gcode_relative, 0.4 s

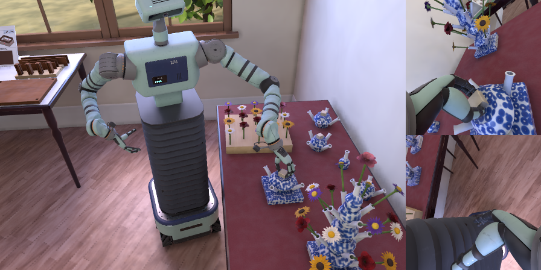R 126 -201 817, -33 92 -23, 55 -2 -84, 81, tips 13 -10 103, 18 89 104, 3 90 105. L 563 369 812, 1 0 -100, -84 -54 -1, 26, tips 13 -23 104, 20 -61 105, 5 -61 106. Base. Camera 1444 -171 1781, -78 18 -60, 27 96 -6

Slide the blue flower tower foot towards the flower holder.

T1 G91 G1 X-0.2 Y0.5 Z0.3 A-0.1 B0.1 C0.0 S80.6
T2 G91 G1 X-23.2 Y-11.9 Z0.3 A0.1 B0.1 C-0.8 S11.0
T2 M100 (thumb) -0.4 1.0 0.7
T2 M100 (index) 0.2 2.1 -0.8
T2 M100 (middle) 0.1 1.3 -1.0
M100 (base) 0.3 0.0 0.0
